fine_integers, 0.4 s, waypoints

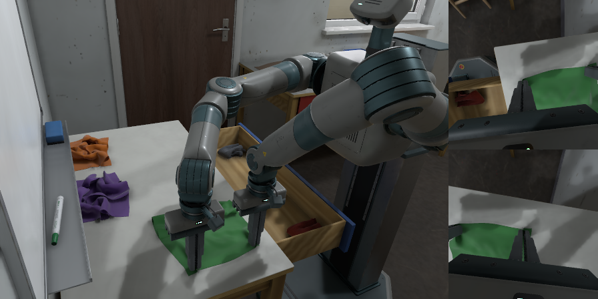R 682 151 799, 0 -1 -100, 100 0 0, 5. L 504 138 798, 0 -1 -100, 100 -1 0, 2. Base. Camera 911 714 1469, -40 -77 -49, -90 44 5
68184,15053,79911,22187,22170,-73,534,50359,13834,79842,22229,22109,-23,240,0,0,0

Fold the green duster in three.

68186,14786,82361,22230,22213,1,34,50276,13538,82291,22249,22130,-51,49,2,0,-3
